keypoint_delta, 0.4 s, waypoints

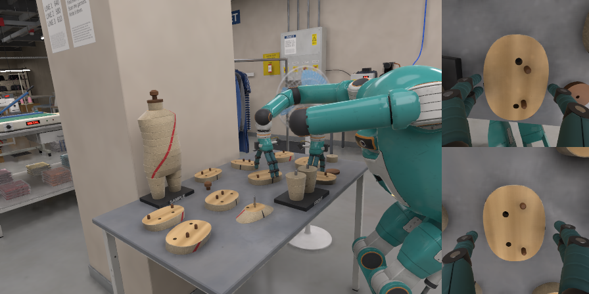R 165 427 1237, 0 100 0, 42 0 -91, 126, tips 0 -74 146, 12 72 147, -12 72 146. L 377 443 1185, 0 100 0, 61 0 79, 111, tips 0 64 146, 12 -64 147, -12 -63 147. Base. Camera 1195, -2 24 97, 100 7 0

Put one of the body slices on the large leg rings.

R500500500t500500500i500500500m500499500 L500515500495500493505500507t500496500i500506500m500506500
